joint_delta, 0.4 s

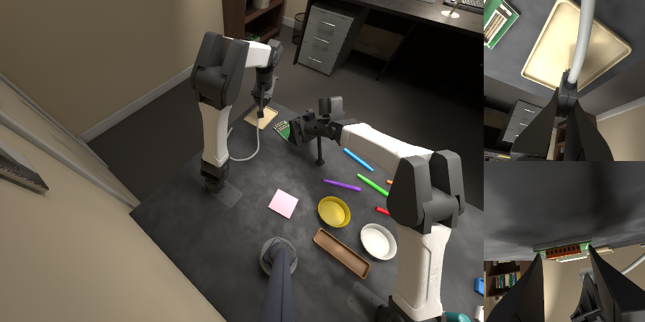R joints 50 46 73 14 72 -16, 409 187 23, 20 73 -65, -96 27 1, 58. L joints -11 12 104 42 94 12, 426 371 64, 35 13 -93, -39 92 -2, 14. Camera -107 44 631, 41 33 -85, 63 -77 0

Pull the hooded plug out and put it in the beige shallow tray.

R482407559539489487517 L499529535437503502495
